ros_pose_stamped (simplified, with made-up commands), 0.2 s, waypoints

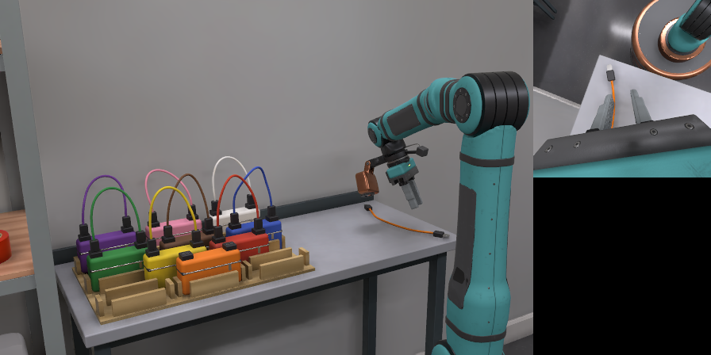R 390 -320 101, -42 -7 -90, -23 97 3, 30. Base. Camera -441 1145 645, 67 -69 -27, -72 -69 -3
pose: {position: {x: 0.3903, y: -0.3196, z: 0.1006}, orientation: {x: 0.116, y: -0.968, z: 0.012, w: 0.220}}
gripper: {position: 0.0301}
base: {forward: 0.0000, left: 0.0000, turn_left: 0.000}

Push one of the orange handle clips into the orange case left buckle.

pose: {position: {x: 0.3759, y: -0.3476, z: 0.0682}, orientation: {x: 0.096, y: -0.967, z: 0.020, w: 0.233}}
base: {forward: -0.0001, left: -0.0001, turn_left: 0.000}
